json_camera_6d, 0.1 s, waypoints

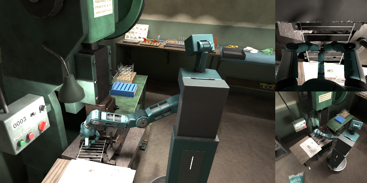R -297 328 1227, -3 89 46, 85 26 -45, 15, tips 0 -16 136, 14 8 136, -14 8 136. Base. Camera 1754, 3 -88 -47
{"arm": {"position": [-0.297, 0.328, 1.227], "rotation": [0.520, -0.379, 0.765, 0.853, 0.265, -0.449], "gripper": 0.015, "thumb": [0.000, -0.016, 0.136], "index": [0.014, 0.008, 0.136], "middle": [-0.014, 0.008, 0.136]}, "base": [0.000, 0.000, 0.000]}

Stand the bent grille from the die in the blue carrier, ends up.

{"arm": {"position": [-0.297, 0.337, 1.239], "rotation": [0.525, -0.379, 0.763, 0.851, 0.259, -0.457], "gripper": 0.016, "thumb": [0.000, -0.016, 0.136], "index": [0.014, 0.008, 0.137], "middle": [-0.014, 0.008, 0.136]}, "base": [0.000, 0.000, 0.000]}
